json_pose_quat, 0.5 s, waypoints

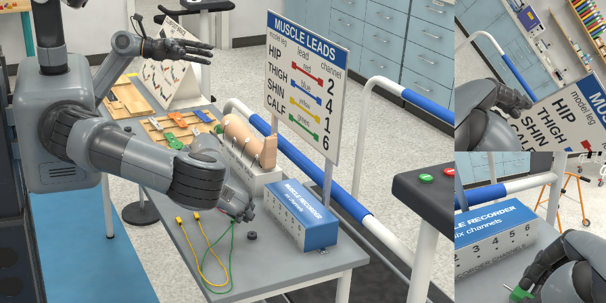R 468 -90 92, 28 45 -85, 72 -68 -12, 7, tips 17 35 123, 25 59 125, 6 57 124, -14 43 56. L 441 331 390, 60 -80 -2, -78 -59 21, 96, tips 17 13 122, 29 -106 123, 6 -107 125, -18 -107 121. Base. Camera 110 -1360 941, 22 86 -46, 97 -24 0
{"right": {"position": [0.468, -0.090, 0.092], "rotation": [0.160, -0.889, -0.367, -0.225], "gripper": 0.007, "thumb": [0.017, 0.035, 0.123], "index": [0.025, 0.059, 0.125], "middle": [0.006, 0.057, 0.124], "ring": [-0.014, 0.043, 0.056]}, "left": {"position": [0.441, 0.331, 0.390], "rotation": [0.380, 0.669, -0.251, 0.588], "gripper": 0.096, "thumb": [0.017, 0.013, 0.122], "index": [0.029, -0.106, 0.123], "middle": [0.006, -0.107, 0.125], "ring": [-0.018, -0.107, 0.121]}, "base": [0.000, 0.000, 0.000]}

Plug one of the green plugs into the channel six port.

{"right": {"position": [0.521, -0.163, 0.061], "rotation": [0.187, -0.944, -0.180, -0.202], "gripper": 0.000, "thumb": [0.021, 0.061, 0.112], "index": [0.024, 0.045, 0.119], "middle": [0.006, 0.043, 0.117], "ring": [-0.013, 0.043, 0.056]}}
